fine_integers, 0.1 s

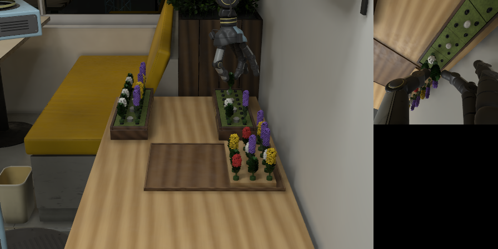R 803 -247 214, 1 -14 -99, 100 10 -1, 24, tips 0 -25 175, 30 97 176, 0 22 177, -30 96 176. Base. Camera -223 -1707 780, 46 80 -39, 87 -50 0
80283,-24688,21437,20407,22545,-1502,2413,0,-2523,17523,3034,9697,17574,0,2221,17694,-3034,9553,17594,0,0,0

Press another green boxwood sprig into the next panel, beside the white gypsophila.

81141,-21796,18621,20809,22198,-1530,955,0,-1699,17295,3034,9607,17621,0,1026,17304,-3034,9536,17580,-1,0,-2
